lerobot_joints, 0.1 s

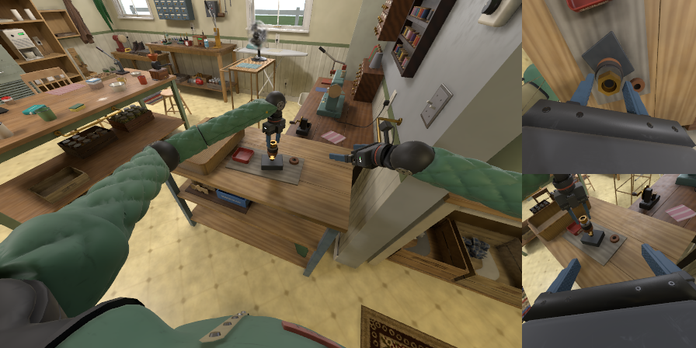R joints 61 72 -68 134 43 -40 -137, 688 -231 1089, 72 49 -50, 56 -83 0, 110. L joints 68 23 -66 82 -113 101 101, 887 46 964, 0 0 -100, 74 -67 0, 52. Torso joints 726. Base. Camera 144 7 1487, 70 10 -71, 13 -99 0
{"right_j1.pos": 60.8, "right_j2.pos": 72.0, "right_j3.pos": -68.1, "right_j4.pos": 134.4, "right_j5.pos": 42.8, "right_j6.pos": -40.4, "right_j7.pos": -136.9, "right_grip.pos": 100, "left_j1.pos": 68.2, "left_j2.pos": 22.7, "left_j3.pos": -66.4, "left_j4.pos": 81.7, "left_j5.pos": -112.6, "left_j6.pos": 100.6, "left_j7.pos": 100.5, "left_grip.pos": 47, "t1.pos": 725.9, "forward.pos": 0.0, "left.pos": 0.0, "turn_left.pos": 0.0}

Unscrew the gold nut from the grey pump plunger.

{"right_j1.pos": 60.8, "right_j2.pos": 72.0, "right_j3.pos": -68.1, "right_j4.pos": 134.4, "right_j5.pos": 42.8, "right_j6.pos": -40.4, "right_j7.pos": -136.9, "right_grip.pos": 100, "left_j1.pos": 70.2, "left_j2.pos": 23.5, "left_j3.pos": -69.6, "left_j4.pos": 81.8, "left_j5.pos": -110.2, "left_j6.pos": 98.8, "left_j7.pos": 72.1, "left_grip.pos": 47, "t1.pos": 725.8, "forward.pos": 0.1, "left.pos": 0.0, "turn_left.pos": 0.0}
